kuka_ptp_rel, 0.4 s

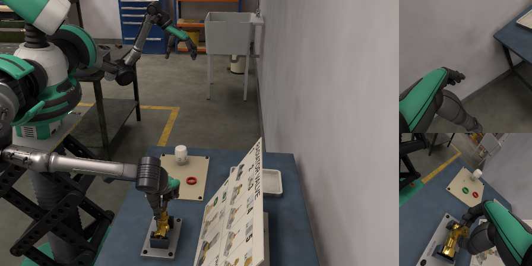R joints 99 68 -108 83 -47 68 92, 479 -324 99, 2 2 -100, 2 100 2, 22, tips 14 27 124, 24 63 125, 7 66 125, -10 42 56, -22 41 51. L joints 31 47 25 118 54 -115 5, 420 423 299, 0 0 -100, -100 0 0, 96, tips 15 12 123, 21 -106 124, 4 -106 125, -13 -107 122, -28 -104 102. Torso joints 272. Base. Camera 666 -1027 726, -10 87 -48, 99 11 0

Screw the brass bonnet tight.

R: PTP_REL {A1 -1.25, A2 -5.31, A3 1.10, A4 -6.61, A5 0.78, A6 8.83, A7 -10.11}
R: GRIP(32.3)
R: SET_thumb({thumb_x 0.9, thumb_y -0.1, thumb_z 0.0})
R: SET_index({index_x 0.0, index_y 2.9, index_z 0.0})
R: SET_middle({middle_x 0.0, middle_y 0.2, middle_z 0.0})
R: SET_ring({ring_x 0.6, ring_y -2.2, ring_z 5.9})
R: SET_little({little_x 0.5, little_y -3.2, little_z 5.7})
L: PTP_REL {A1 0.01, A2 0.01, A3 -0.08, A4 -0.12, A5 -0.04, A6 0.08, A7 -0.05}
